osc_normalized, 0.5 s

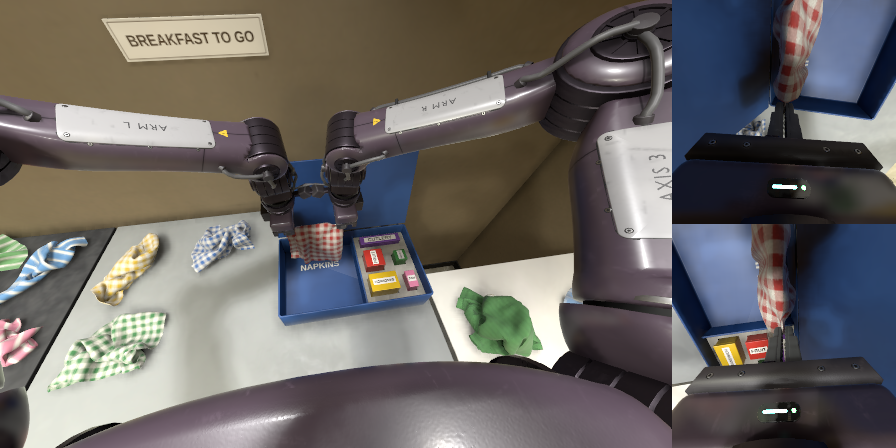R 503 -78 187, 14 0 -99, 99 1 14, 4. L 502 64 187, 14 0 -99, -99 -1 -14, 2. Base. Head -8 52. Camera 132 -11 670, 61 -9 -79, -14 -99 0

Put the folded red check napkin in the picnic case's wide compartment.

[-0.106, 0.000, -0.201, 0.003, 0.016, 0.000, 0.90, -0.102, -0.001, -0.201, -0.011, 0.030, -0.002, 0.97, 0.000, 0.000, 0.000, 0.000, 0.000]
